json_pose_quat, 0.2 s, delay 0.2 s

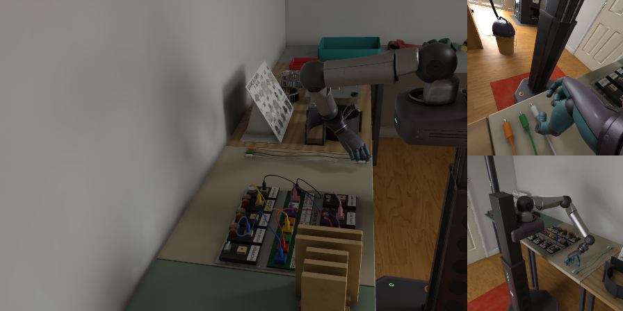R 238 -272 33, -26 -22 -94, -65 76 0, 22, tips 17 21 106, 17 73 107, 6 44 74, -10 41 67, -21 39 60. Base. Camera 279 1360 885, 25 -85 -46, -97 -25 -6
{"arm": {"position": [0.238, -0.272, 0.033], "rotation": [0.165, 0.339, -0.924, 0.059], "gripper": 0.022, "thumb": [0.017, 0.021, 0.106], "index": [0.017, 0.073, 0.107], "middle": [0.006, 0.044, 0.074], "ring": [-0.010, 0.041, 0.067], "little": [-0.021, 0.039, 0.060]}, "base": [0.000, 0.000, 0.000]}

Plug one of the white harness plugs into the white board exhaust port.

{"arm": {"position": [0.227, -0.281, 0.002], "rotation": [0.164, 0.292, -0.941, 0.051], "thumb": [0.016, 0.021, 0.106], "index": [0.016, 0.073, 0.107], "middle": [0.006, 0.044, 0.075]}}
